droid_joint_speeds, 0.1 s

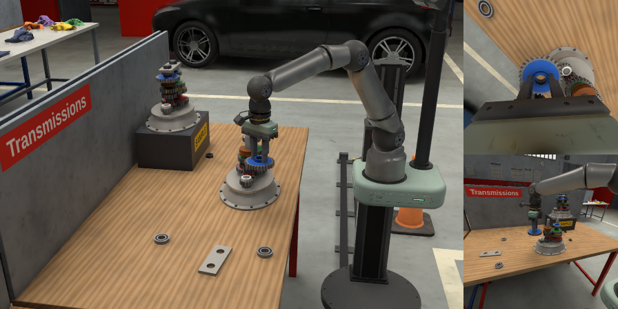R joints 49 27 -3 78 1 75 -19, 399 -434 202, 0 0 -100, -54 -84 0, 32. Torso joints 430. Camera 1920 -252 863, -91 -16 -39, -17 99 -2

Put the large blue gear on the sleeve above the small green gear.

[0.18, -0.10, -0.06, -0.41, 0.02, 0.51, -0.23, 0.80, 0.000]
